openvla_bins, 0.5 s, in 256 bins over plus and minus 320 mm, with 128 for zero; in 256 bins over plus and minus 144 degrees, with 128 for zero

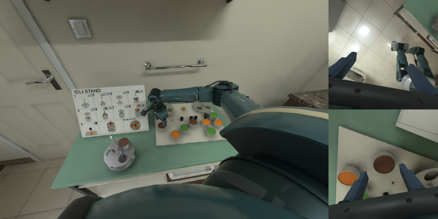R -19 75 690, 12 68 72, -63 -51 58, 68. L -471 142 -16, 0 75 66, 83 -37 42, 110. Base. Head -34 41. Camera 598, 0 -75 -66

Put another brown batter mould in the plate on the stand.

130 129 132 128 128 128 157 128 128 128 128 128 128 255 128 128 128 128 128
